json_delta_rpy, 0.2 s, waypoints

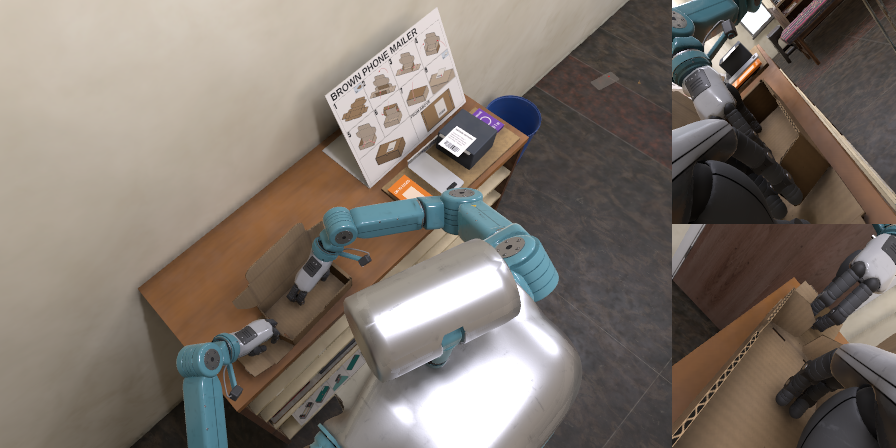R 418 -27 17, 10 1 -100, 1 100 2, 65, tips 14 6 124, 22 86 125, 4 86 125. L 385 143 40, 2 -11 -99, -5 99 -11, 13, tips 16 -33 124, 21 -61 126, 3 -60 125. Base. Camera -9 198 1223, 38 -29 -88, -69 -72 -6

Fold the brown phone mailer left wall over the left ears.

{"right": {"position": {"x": 0.4, "y": -3.0, "z": -14.7}, "rotation": {"roll": 0.5, "pitch": 0.3, "yaw": -0.1}, "grip": 0.65, "thumb": {"thumb_x": 1.9, "thumb_y": 2.6, "thumb_z": 0.4}, "index": {"index_x": -0.8, "index_y": -0.7, "index_z": 0.4}, "middle": {"middle_x": -0.2, "middle_y": -0.6, "middle_z": 0.6}}, "left": {"position": {"x": -3.2, "y": -18.7, "z": -3.6}, "rotation": {"roll": -0.1, "pitch": 1.0, "yaw": -0.6}, "grip": 0.15, "thumb": {"thumb_x": -0.1, "thumb_y": 0.0, "thumb_z": 0.0}, "index": {"index_x": 0.0, "index_y": -0.5, "index_z": 0.1}, "middle": {"middle_x": 0.4, "middle_y": -1.2, "middle_z": 0.4}}, "base": {"forward": 0.0, "left": -0.1, "turn_left": 0.0}}
